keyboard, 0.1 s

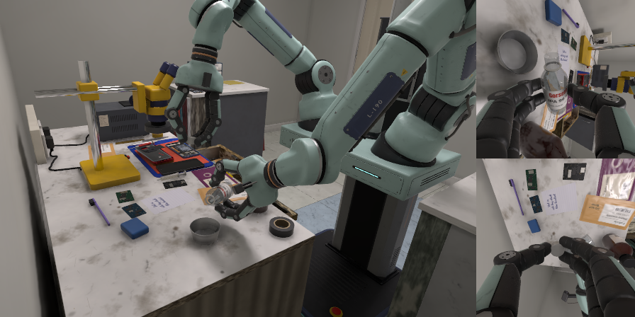R -105 244 701, -15 96 -22, 88 24 41, 11, tips 0 -18 175, 15 16 178, -15 16 178. L -26 376 658, -63 57 53, -43 -82 38, 36, tips 0 29 176, 15 -29 178, -15 -29 178. Camera 459, 2 39 92, 100 -5 0

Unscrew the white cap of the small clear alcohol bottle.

R> x11 L> x15
